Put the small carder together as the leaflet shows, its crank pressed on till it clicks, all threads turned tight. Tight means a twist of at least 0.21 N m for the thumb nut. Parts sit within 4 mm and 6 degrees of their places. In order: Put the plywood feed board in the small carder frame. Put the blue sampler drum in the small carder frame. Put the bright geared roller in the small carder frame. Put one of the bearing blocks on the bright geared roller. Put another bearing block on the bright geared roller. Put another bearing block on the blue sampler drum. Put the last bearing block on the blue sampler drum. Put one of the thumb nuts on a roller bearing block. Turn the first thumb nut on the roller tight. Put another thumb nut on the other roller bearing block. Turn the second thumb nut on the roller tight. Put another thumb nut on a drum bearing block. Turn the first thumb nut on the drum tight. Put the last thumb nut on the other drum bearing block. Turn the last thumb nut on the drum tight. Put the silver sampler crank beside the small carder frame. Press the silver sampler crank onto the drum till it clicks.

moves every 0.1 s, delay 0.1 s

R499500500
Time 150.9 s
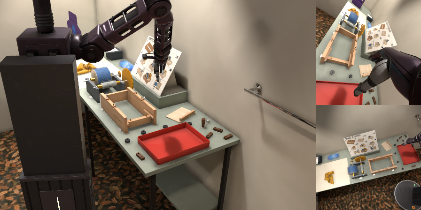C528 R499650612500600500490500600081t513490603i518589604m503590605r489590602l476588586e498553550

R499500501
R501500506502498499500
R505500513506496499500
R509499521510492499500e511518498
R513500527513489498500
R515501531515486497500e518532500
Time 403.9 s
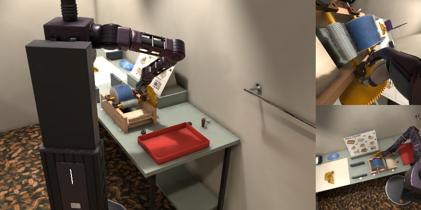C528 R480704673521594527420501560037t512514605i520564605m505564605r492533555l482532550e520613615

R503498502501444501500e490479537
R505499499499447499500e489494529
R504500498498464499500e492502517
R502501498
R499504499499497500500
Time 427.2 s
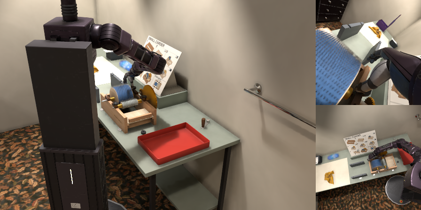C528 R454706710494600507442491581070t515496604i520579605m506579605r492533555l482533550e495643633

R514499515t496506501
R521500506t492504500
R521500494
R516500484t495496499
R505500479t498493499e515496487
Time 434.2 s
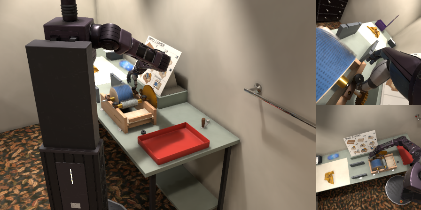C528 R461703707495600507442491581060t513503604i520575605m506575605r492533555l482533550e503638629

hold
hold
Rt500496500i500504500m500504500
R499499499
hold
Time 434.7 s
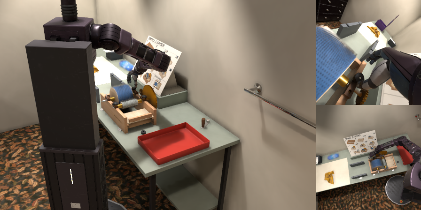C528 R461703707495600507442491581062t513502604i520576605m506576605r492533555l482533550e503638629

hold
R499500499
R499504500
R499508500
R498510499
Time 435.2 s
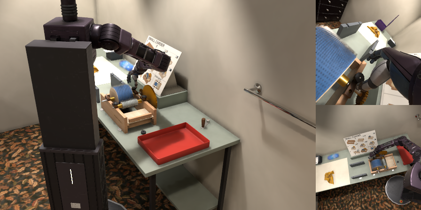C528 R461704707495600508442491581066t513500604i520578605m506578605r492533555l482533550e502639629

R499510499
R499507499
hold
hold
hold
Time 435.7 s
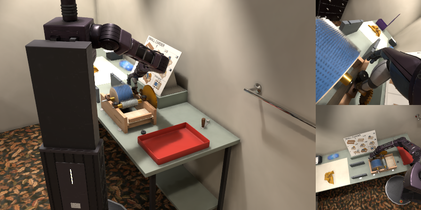C528 R461707707495600507442491581066t513500604i520578605m506578605r492533555l482533550e501640629

hold
R499498499499496499500
R500498499499492499500
R501497498499485498500
R501497497498479498500
R501497496497475497500
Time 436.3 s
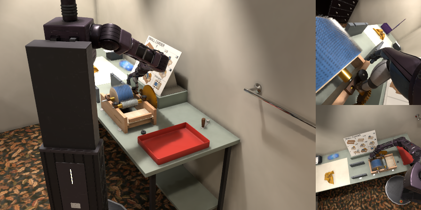C528 R462707706496600505428494569066t513500604i520578605m506578605r492533555l482533550e500639631

R501498496498474497500
R502500495498474497500
R502502495498476497500
R501503496499482498500
R500504497500489498500
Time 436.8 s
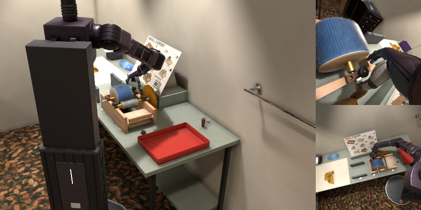C528 R463707704499600500407499536066t513500604i520578605m506578605r492533555l482533550e495639637

R499503499500495499500
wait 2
R499499499
hold
Rt500506500i500495500m500495500
hold
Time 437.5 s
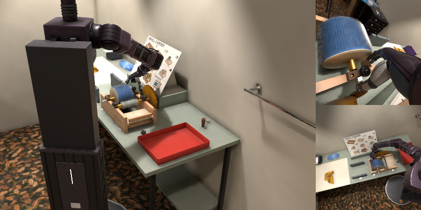C528 R463708704500600500405500531066t513500604i520578605m506578605r492533555l482533550e494639638

Ri500495500m500495500
Rt500505500i500495500m500495500
Rt500505500i500495500m500495500
Rt500505500i500495500m500495500
Rt500505500i500495500m500495500
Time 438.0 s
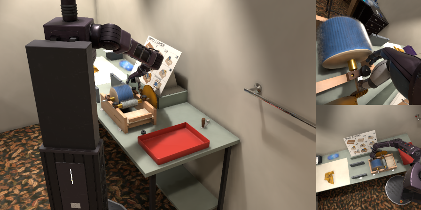C528 R463708704500600500405500531049t513509604i520570605m505570605r492533555l482533550e494639638

Rt500505500i500495500m500495500
Ri500495500m500495500
Rt500504500i500495500m500495500
Rt500504500i500495500m500495500
Rt500504500i500495500m500495500
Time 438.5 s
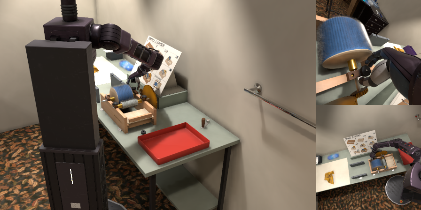C528 R463708704500600500405500532036t513515604i520563605m505563605r492533555l482533550e494639638

Rt500504500i500495500m500495500
Rt500504500i500495500m500495500
Rt500504500i500495500m500495500
Rt500504500i500495500m500495500
Rt500499500i500499500m500495500
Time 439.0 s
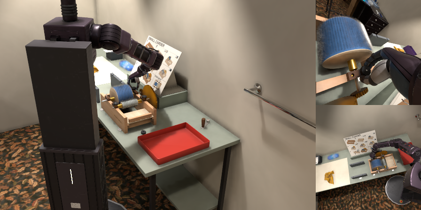C528 R463708704500600500405500532024t513519605i520555606m505555606r492533555l482533550e494639638

Rt500504499i500498499m500498499
Rt501509498i499496499m500497498r500501498l501500498
Rr500500497
R500500499500510500500t500507499
R500500499500528499500r500500498l500500498
R500500499500542499500t500507499r500500498l500500498e523493479
R500500499500545500500t502508499i499495499m499496499r500500498e519496479
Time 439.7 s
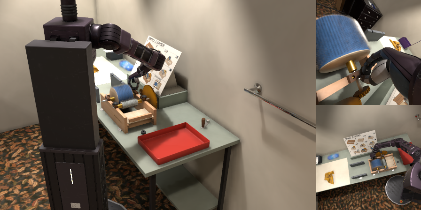C528 R463708704501600500419501559022t510521604i520555606m506555605r492534552l482533547e499638633

R499500499500544501500t504508498m499495498r500500498l500500498e508509477
R498500499500544501500t505508498i499494498m499494498r500500498e497525474
R498500499501548500500t507508498r500500498l500501498
R499499500501552499500r500501498
R499499500501557499500t510509499i499496499l500501498
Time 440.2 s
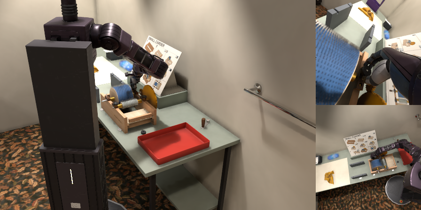C528 R463708704500600499485501599021t509521604i520554605m505555605r492534549l482534544e497648623

R499499500501557499500
R500499499501541499500
R501499499500520499500r499501499l500501499
hold
hold
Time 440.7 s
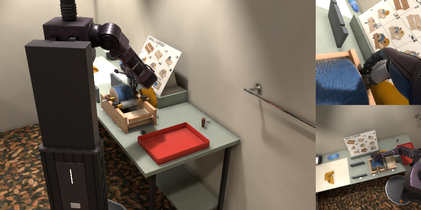C528 R463708704500600500539500592021t513521605i520554605m505556605r491535547l482535543e486658622

hold
Rt501505499i499498499m500497499
Rt500501500i500499500m500499500
Rt500498500i500502500m500502500
Rt500496500i500504500m500504500
R499500499t500492500i500510500m500509500r500500501l500500501
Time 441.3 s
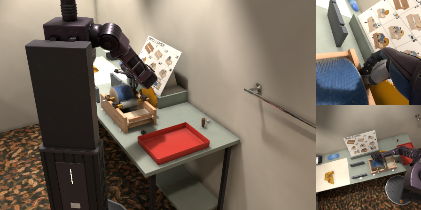C528 R463708704500600500540500592024t513519605i521555605m505557606r491535547l482535543e486658622

Rt500494500i499510500m500507500r500500503l500500503
Rt500497500i500506500r500499503l500499503
Rr500499506l501498505
R498500500500489500500l501499503
R498501500500468500500t499501500l500500502
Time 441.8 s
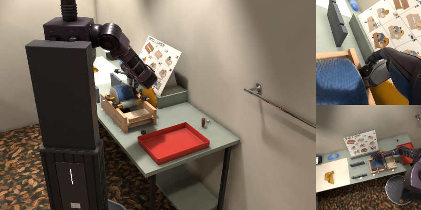C528 R463708704500600500539500592038t513514605i520565605m505564606r491534552l482534547e487657622

R499501499500450500500r500500502l500500501
R499500498500443500500l500500501
R499499499500445501500
R500498500500450501500
R501499500500455501500
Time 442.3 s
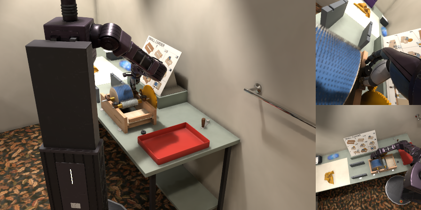C528 R463709703501600499459501591038t513515605i520565605m505564606r491534555l482534549e500643626

R501499500500455500500
R500499500500453500500
R499498500500453501500
R497498500500468502500
hold
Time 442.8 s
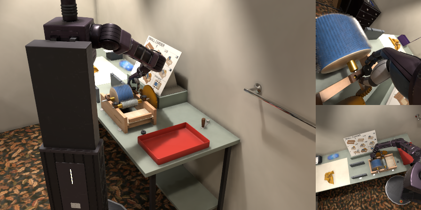C528 R463708703500600500407500537037t512515605i520565605m505564606r491534555l482534549e494640637

hold
hold
hold
hold
Rt500505500i499495500m500494500l501499501
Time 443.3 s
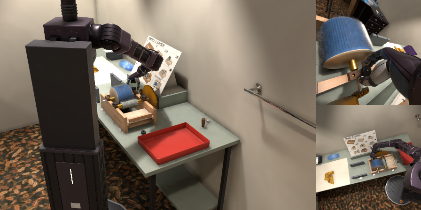C528 R463708703500600500405500532037t512515605i520565605m505564606r491534555l482534549e493640638

hold
Rt500505500i500495500
Rt500505500i500495500m500494500
Rt500505500i500495500m500494500
Rt500501500i500495500m500494500
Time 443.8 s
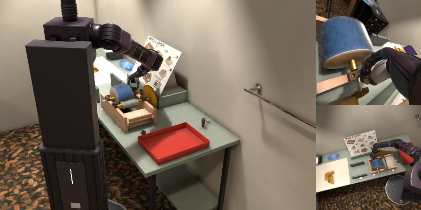C528 R463708703500600500405500532025t512520605i520558605m505557606r491534555l482533550e493640638

Ri500495500m500499499
Rt500500499i500497500
Rt501516496i499495498m500492497r500500499l500500499
Rt503528490i498490496m500486494r500500497l500500498
R499499500500503500500t503528491i498489496
R499499500500518499500l501500498e513497489
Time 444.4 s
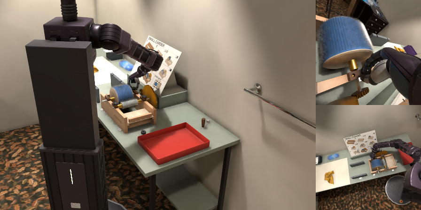C528 R463708704500600500406500533020t513522604i520554605m505555605r491534553l482533548e493640638

R499500500500536499500r500500498l501500498
R499500499501546499500t503527490i498488496m499487495r500500498
R498499500501547500500t507530488i498487495m499484493r500500498l500500498e511509474
R497499501501547501500t511532486i498486495m499481492r500500498l500500498e497526471
R498500502501551501500t515534484i497486494m499479490r500500498
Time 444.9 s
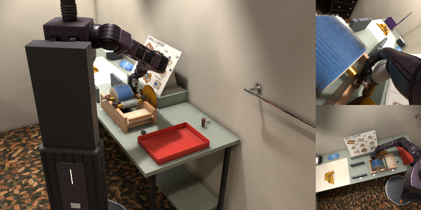C528 R462709703501600499448501585018t503523603i521551604m507556606r492534550l482533545e500643626

R500499502501555500500t518534484i497488495r500501498l500501498e475537478
R500499502501558499500t521534484m494479489r500501498
R500498501500554499500t524534484m494478489
R501498501500536499500t526534484r500501499l500501499
Rt525534483m494476488r500501499
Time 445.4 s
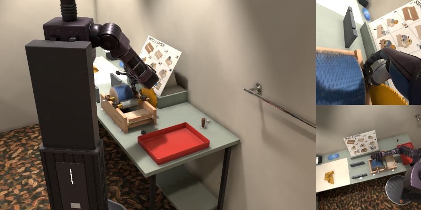C528 R462708704500600500528500596016t501524603i520549604m505556606r492535548l482534543e486659620

R502499500m499478489
Rm501480490r500501499
Rt521535483
R500499500t512517496i498494498m500490496
Rt499499500i500499500m503501501r500499500
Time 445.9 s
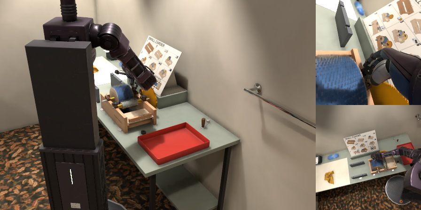C528 R463708704500600500530500595016t503524603i521551604m500554605r492536547l482535543e485659620

Rt499497500i499501500m503504501
R499499500500501500500t500495500i499503500m501505500
Rt504489500i500511500m501511499r500500501l500500501
Rt509490500i500513500m501507499r500499505l500499503
Rt508495501i499509501r500499504l501498504
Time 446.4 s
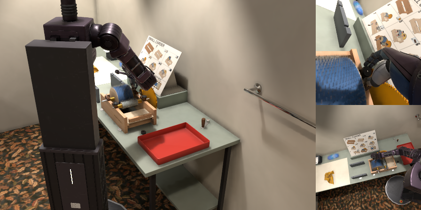C528 R463708704500600500532500595036t506514604i521561605m504564606r492535548l482534544e485659620

Rt506500501m501500500l501499504
R499500500500486500500t503502501r500500502l500500503
R499501499500465500500t502502500i500499500l500500503
R500500498500449500500r500500502l500500501
R500500498500445500500t501501500r500500502l500500501
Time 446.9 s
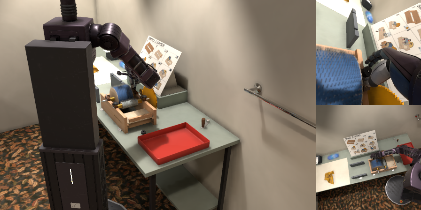C528 R462709704500600500493500600038t512514604i520564605m505565605r492534553l482533549e493653621

R501499499500446500500l500500501
R500499500500451500500r500500502
R501499500500453500500
R501499500500452501500
R500498500500450502500
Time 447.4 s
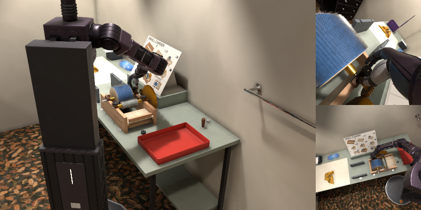C528 R463709703502600500420502560037t513515604i520564605m505565606r492534555l482533550e497642631

R499498500500463502500
R497497500
R498498499500496500500
hold
hold
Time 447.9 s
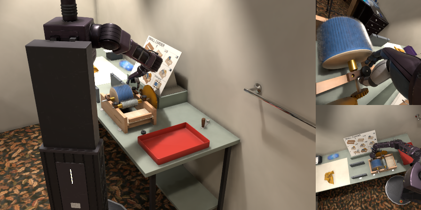C528 R463708703500600500405500531037t513515604i520564605m505565605r492534555l482533550e493642637

Rt500505500i500495500m500495500
hold
Ri500495500m500494500
Rt500504500i500494500m500494500
Rt500504500i500495500m500494500
